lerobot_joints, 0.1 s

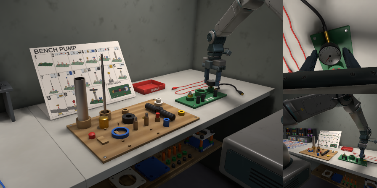R joints 37 58 12 72 -13 51 -107, 606 -322 58, 0 0 -100, -100 10 0, 61. Torso joints 542. Base. Camera -61 591 386, 77 -54 -34, -58 -81 0
{"j1.pos": 37.2, "j2.pos": 58.0, "j3.pos": 11.9, "j4.pos": 72.1, "j5.pos": -13.0, "j6.pos": 51.3, "j7.pos": -106.9, "grip.pos": 55, "t1.pos": 541.6, "forward.pos": 0.0, "left.pos": 0.0, "turn_left.pos": 0.0}

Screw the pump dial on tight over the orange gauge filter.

{"j1.pos": 37.4, "j2.pos": 58.0, "j3.pos": 12.1, "j4.pos": 72.0, "j5.pos": -13.1, "j6.pos": 51.5, "j7.pos": -107.9, "grip.pos": 55, "t1.pos": 541.6, "forward.pos": 0.0, "left.pos": 0.0, "turn_left.pos": 0.0}
